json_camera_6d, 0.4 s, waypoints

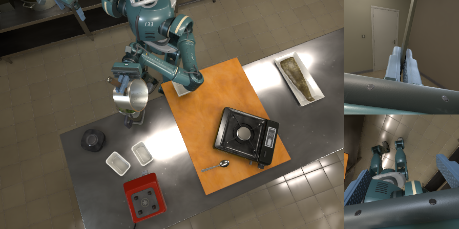R -459 -472 1008, 0 28 96, -86 -49 14, 110. L -200 -97 845, -18 85 -50, -98 -9 19, 6. Camera 1343, 1 -28 -96
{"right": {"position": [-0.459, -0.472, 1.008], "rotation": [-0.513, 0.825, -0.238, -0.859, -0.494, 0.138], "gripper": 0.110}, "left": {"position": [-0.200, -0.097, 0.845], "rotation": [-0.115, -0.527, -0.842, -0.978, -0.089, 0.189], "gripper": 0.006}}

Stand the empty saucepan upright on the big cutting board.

{"right": {"position": [-0.459, -0.472, 1.008], "rotation": [-0.513, 0.825, -0.238, -0.859, -0.494, 0.138], "gripper": 0.110}, "left": {"position": [-0.134, -0.034, 0.869], "rotation": [-0.495, -0.339, -0.800, -0.869, 0.201, 0.452], "gripper": 0.000}}
